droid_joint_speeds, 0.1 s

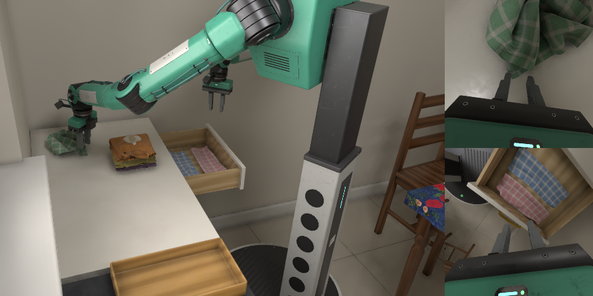R joints 48 32 -83 114 51 -89 -29, 411 -81 938, 0 0 -100, 94 33 0, 33. L joints 47 23 -50 43 48 -70 28, 719 331 825, 7 1 -100, 26 -97 1, 30. Torso joints 837. Base. Camera -509 1197 1633, 49 -72 -49, -80 -59 7

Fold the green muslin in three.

[0.00, 0.00, 0.00, 0.00, 0.00, 0.00, 0.00, 0.70, -0.05, 0.12, -0.03, 0.16, 0.07, 0.07, -0.62, 0.73, 0.000, 0.000, 0.000, 0.00]
